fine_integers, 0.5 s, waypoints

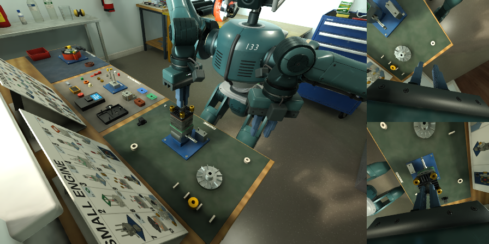R 438 6 194, 0 0 -100, 99 -15 0, 9. L 386 248 187, -1 0 -100, -59 81 0, 25. Base. Camera 791 319 528, -56 -49 -67, -67 74 2
43837,637,19368,23788,20497,-26,932,38639,24805,18731,9655,-29832,-16,2454,0,0,0

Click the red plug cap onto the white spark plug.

43841,636,19771,23774,20524,-28,1932,38659,24802,18754,9656,-29833,-14,2454,10,3,0
